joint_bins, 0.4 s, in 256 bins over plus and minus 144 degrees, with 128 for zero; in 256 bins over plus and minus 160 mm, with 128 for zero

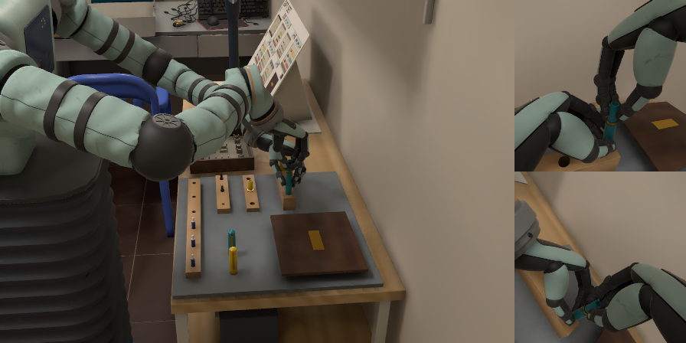R joints 69 39 -66 95 66 -81 84, 551 -61 108, -1 0 -100, 98 22 -1, 0, tips 11 34 103, 21 49 106, 6 45 104. L joints 49 27 -56 83 43 -31 93, 551 -55 67, -1 -82 -58, -100 1 0, 6, tips 12 -30 104, 20 -49 105, 5 -49 105. Torso joints 286. Base. Camera 391 -1082 661, 8 87 -48, 100 -9 0

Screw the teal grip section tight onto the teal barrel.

132 117 127 118 141 94 178 0 129 128 128 128 128 128 128 128 128 128 128 128 128 128 128 128 0 128 128 128 128 128 128 128 128 128 128 128 128 128
